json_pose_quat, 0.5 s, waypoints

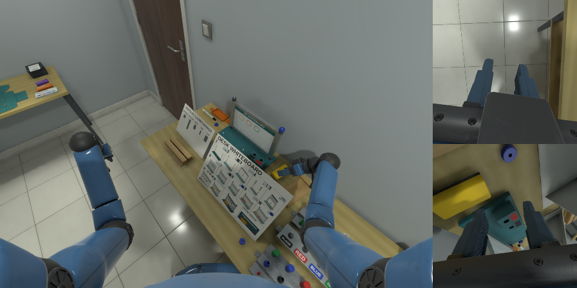R 563 -334 120, 27 51 -82, -49 81 34, 48. L 554 488 240, 30 24 -92, 47 -88 -7, 32. Base. Head 0 52. Camera 106 0 918, 62 0 -78, 0 -100 0
{"right": {"position": [0.563, -0.334, 0.120], "rotation": [0.198, -0.213, 0.930, 0.226], "gripper": 0.048}, "left": {"position": [0.554, 0.488, 0.240], "rotation": [0.083, -0.952, -0.232, -0.180], "gripper": 0.032}, "base": [0.000, 0.000, 0.000], "head": [-0.001, 0.900]}

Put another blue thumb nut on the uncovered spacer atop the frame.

{"right": {"position": [0.520, -0.339, 0.080], "rotation": [0.271, -0.465, 0.817, 0.206]}, "head": [0.000, 0.902]}
